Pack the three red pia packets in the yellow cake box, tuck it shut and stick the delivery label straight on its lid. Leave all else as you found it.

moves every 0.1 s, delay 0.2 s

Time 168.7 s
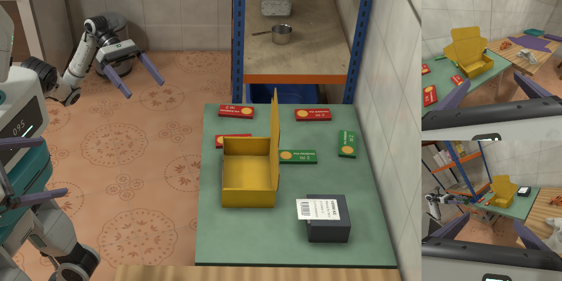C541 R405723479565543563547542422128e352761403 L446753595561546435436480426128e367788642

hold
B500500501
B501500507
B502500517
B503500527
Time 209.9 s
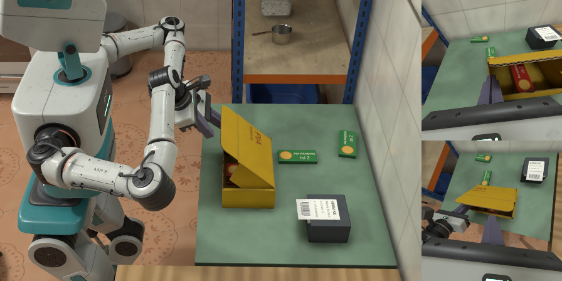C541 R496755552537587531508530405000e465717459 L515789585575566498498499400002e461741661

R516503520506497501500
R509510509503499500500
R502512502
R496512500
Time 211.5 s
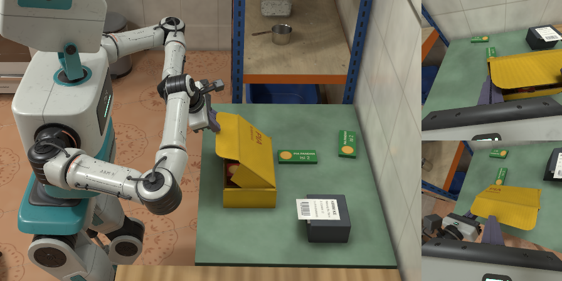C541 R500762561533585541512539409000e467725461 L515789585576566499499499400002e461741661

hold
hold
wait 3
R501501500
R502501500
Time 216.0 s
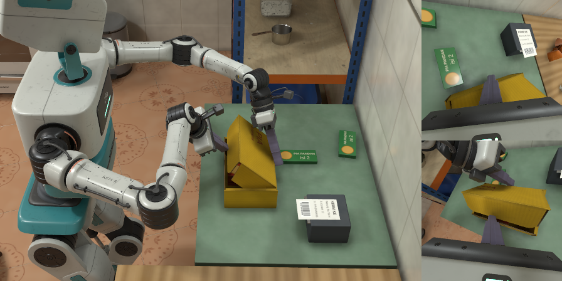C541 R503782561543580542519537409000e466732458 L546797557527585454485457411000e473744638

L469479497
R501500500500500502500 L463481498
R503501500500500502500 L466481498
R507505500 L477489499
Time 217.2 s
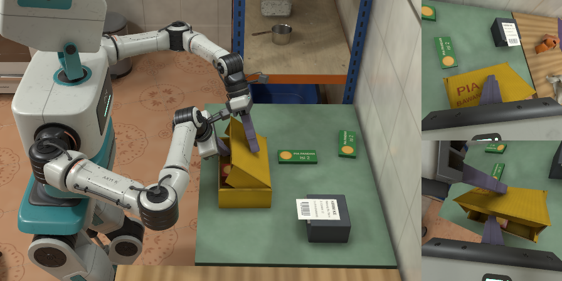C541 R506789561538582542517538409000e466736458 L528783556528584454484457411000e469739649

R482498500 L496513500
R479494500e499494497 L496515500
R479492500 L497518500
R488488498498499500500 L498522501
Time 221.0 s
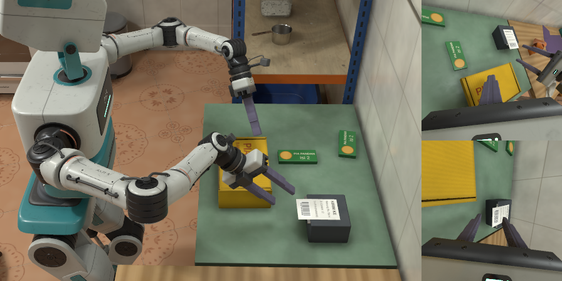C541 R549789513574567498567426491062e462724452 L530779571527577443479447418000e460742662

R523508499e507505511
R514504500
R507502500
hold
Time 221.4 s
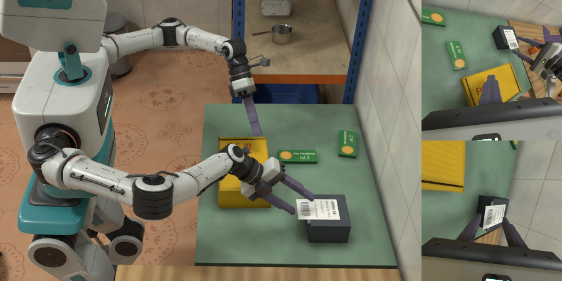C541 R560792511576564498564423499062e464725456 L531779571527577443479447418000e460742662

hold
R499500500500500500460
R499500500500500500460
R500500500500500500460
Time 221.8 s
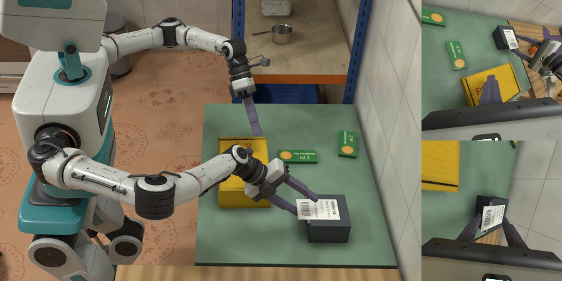C541 R562793511577564498564423498062e465726457 L530779571527577443479447418000e460742662

R500500500500500500460
R501500500500500500465
R500500500
hold
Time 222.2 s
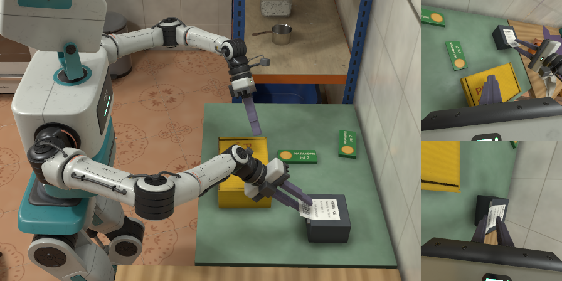C541 R561793511577564498564423498022e465726457 L530779571527577443479447418000e460742662

hold
R500498500
R500491500
R501482500
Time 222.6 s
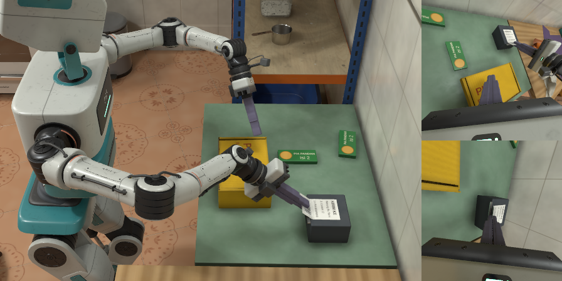C541 R561793511576564498564423498000e465726457 L530779571527577443479447418000e460742662

R503470500
R505461500
R507464500
R507474500
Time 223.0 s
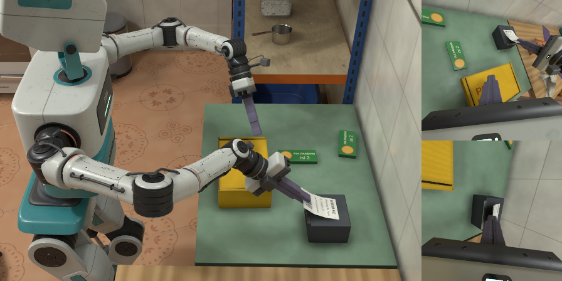C541 R562783511577564498564423498000e464720456 L530779571527577443479447418000e460742662

R504487500
R501496500
hold
hold
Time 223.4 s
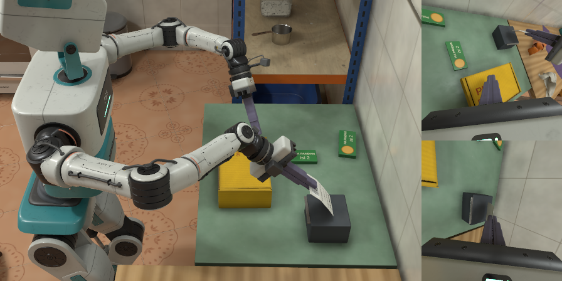C541 R565773511576565498564424498000e464717457 L530779571527577443479447418000e460742662

R493500505e499495501
R484500512
R473499520
R465500527
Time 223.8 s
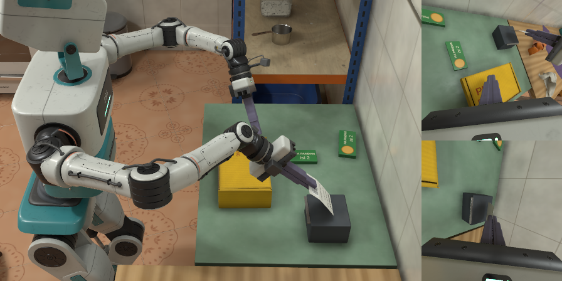C541 R562773512577564498564423498000e463716457 L530779571527577443479447418000e460742662

R460500531500499500500
R458500531
R458499531e505491516
R459500532e506490519
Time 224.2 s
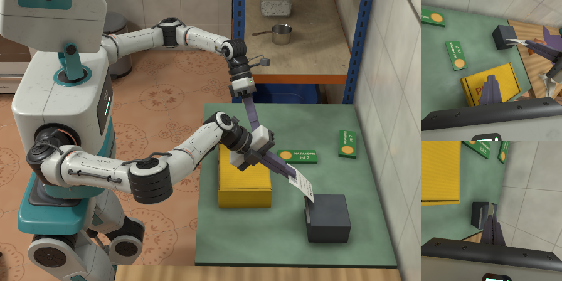C541 R547773524577564499564423499000e464714460 L530779571527577443479446418000e460742662

R459501532
R459502531500499501500
R463509528
R468518523 L500500499
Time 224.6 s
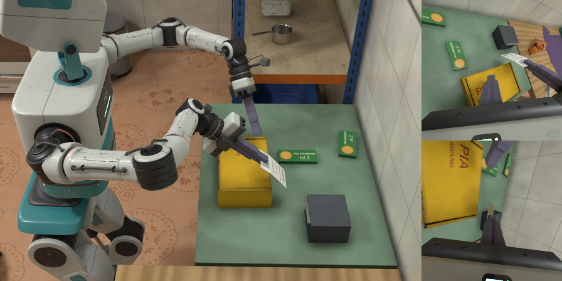C541 R529773539577564499564423499000e467711469 L530779571527577443479447418000e461742662

R473526513 L501503491
R477529504 L502507481
R483526499 L504513467
R490522499e503508507 L506517456
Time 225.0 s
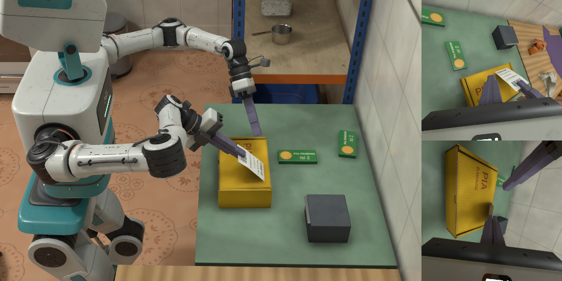C541 R517780547576564499564424500000e471713476 L531779570527577443479446418000e461742661

R495517500e502506506 L506518454
R497513500 L505518459499499499500e515504471
R498509500 L503519472
R500505500 L501520486
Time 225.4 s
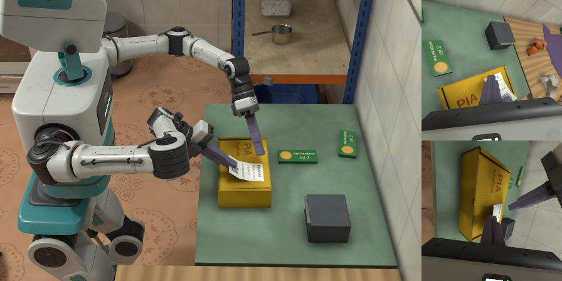C541 R512790547576564499564424500000e472719480 L532787550527577443479447418000e469745646

R500502500 L500516495
L501509498500500500500
L500508499
hold
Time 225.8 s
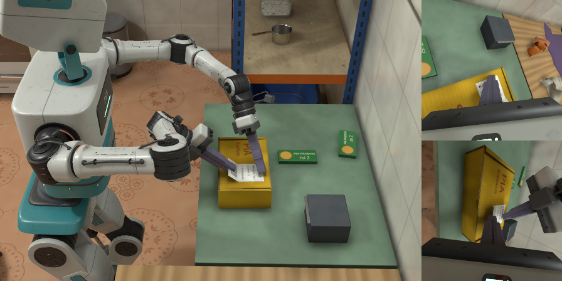C541 R511792547576564499564423499000e473719480 L533793544528577442479446419000e470747644

hold
L500506499
L500500499
L497494499
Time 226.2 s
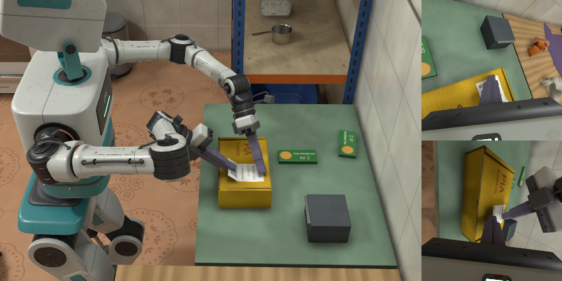C541 R511792547577564499564423499000e473719480 L533793544528577442479446419000e470748644

L482493499
L469497500
L476506501
R500500500500500500514 L491512500
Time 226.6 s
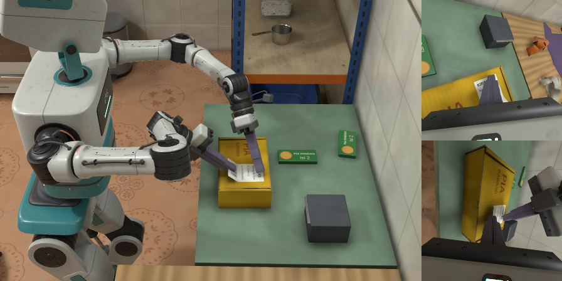C541 R511792547576565499565424499000e473719480 L530792544527577442479446418000e470747645

L499509499
hold
L500506500
hold
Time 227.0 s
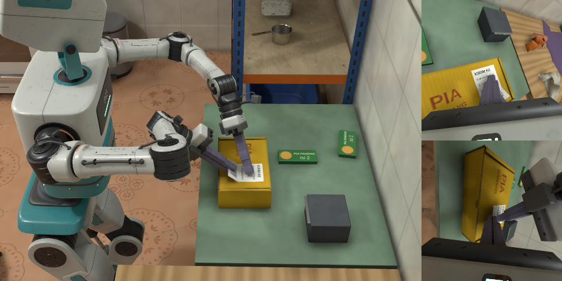C541 R511792547576564499564424499014e473719480 L523793544528577442479446419000e468748649

hold
R501501500
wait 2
R494500500
R488499498
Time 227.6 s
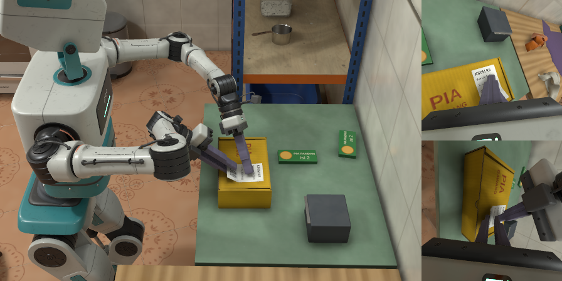C541 R511792547576565499565424500014e473719480 L523793544528576442479446419000e468748649

R485496488
R488491476 L500505500
R497485467 L500499500
R506480462 L495493500
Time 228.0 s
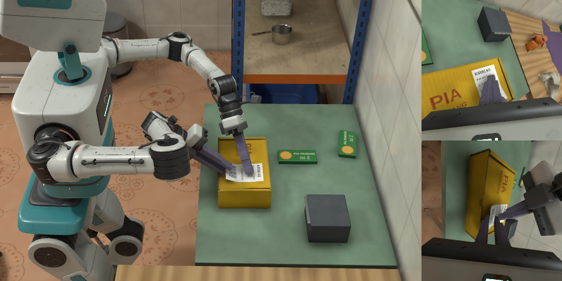C541 R507791545576564499564424500014e472719479 L523793544528576442479446419000e468748649

R511476462 L476493499
R513473463500500500540 L460498499
R515472464500500500540e469486457 L469508500
R515474466500500500540 L489514500
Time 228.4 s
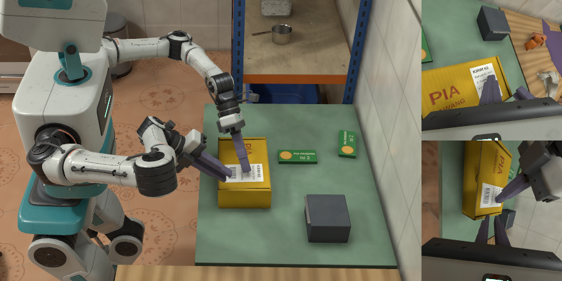C541 R508782528576565500565424499014e461712455 L516791544528577442479446418000e466747652

R513479471499500500540 L499511500
R510485479500500500540
R506492489500501500539
hold
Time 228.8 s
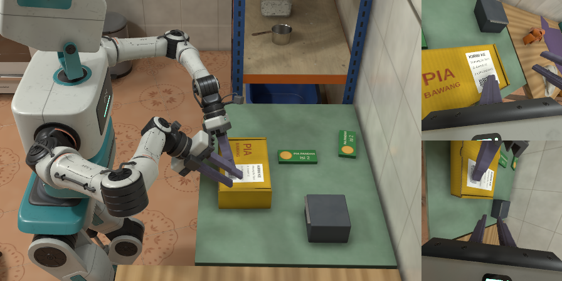C541 R513772515576565500565424500041e451709443 L511794544528576442479446419000e465749653

hold
R500501500 L500505501
L500497502
L500486505
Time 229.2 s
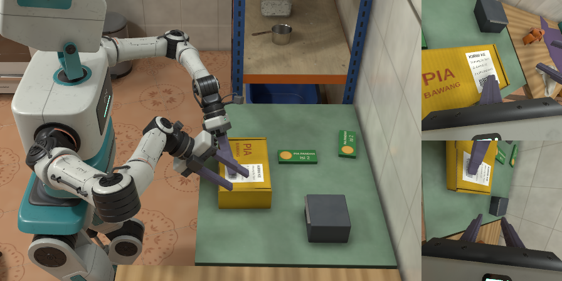C541 R514770512576564499564424499054e448709441 L511794544528576442479445419000e465749653

L500473517
L500465530500500500540
R500500500 L500465539500500500540e482482529
L499470542500500500540e479483529
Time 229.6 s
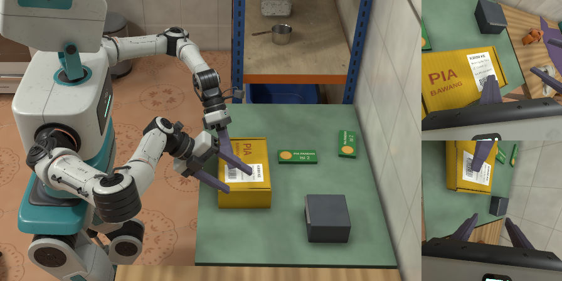C541 R514770512576565499565424499080e448709441 L511786549528577442480446418000e463744659

L499478534500500500540
L500485522500500501540
L500493510500500501537
L500498503
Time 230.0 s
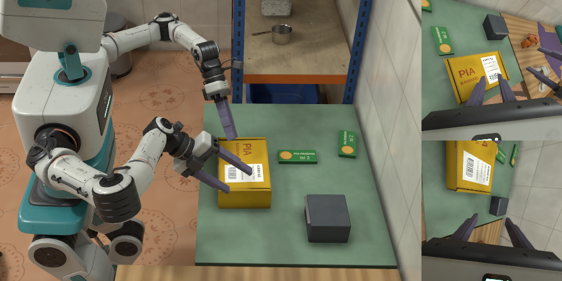C541 R514770512576565499564424499080e448709441 L511774565528577442480446418052e455739668

hold
hold
hold
hold
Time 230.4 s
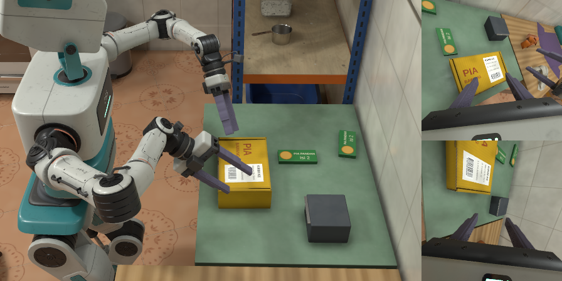C541 R514770512576565499565424499080e448709441 L511773567528577442480446418080e455738669

hold
hold
hold
hold
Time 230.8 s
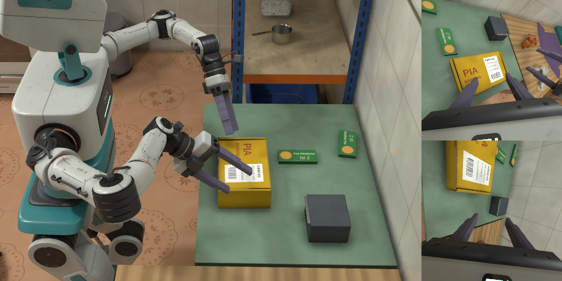C541 R514770512576565499565424499080e448709441 L511773567528577442480446418080e455738669

hold
hold
hold
hold
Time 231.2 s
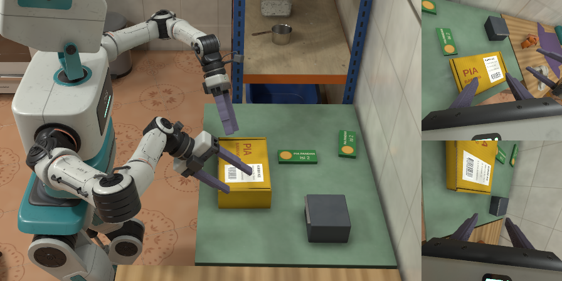C541 R514770512576565499565424499080e448709441 L511773567528577442480446418080e455738669

done
